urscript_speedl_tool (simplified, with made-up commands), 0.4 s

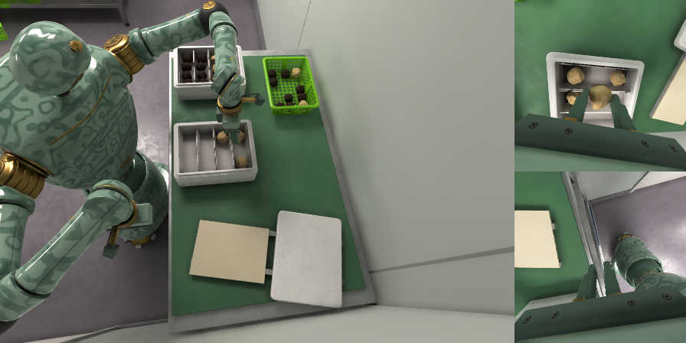R -248 762 169, 1 100 0, -99 1 -13, 14. L -3 767 473, 12 98 -13, -1 -13 -99, 39. Base. Camera 921, 8 91 41, 100 -9 0

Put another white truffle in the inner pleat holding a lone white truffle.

right: speedl(in_tool([0.000, 0.000, 0.000, 0.00, 0.00, 0.00]), a=5)
right: rq_move(223)
left: speedl(in_tool([-0.087, 0.123, 0.042, 0.04, 0.05, -0.26]), a=5)
left: rq_move(168)
set_base([0.000, 0.000, 0.000])
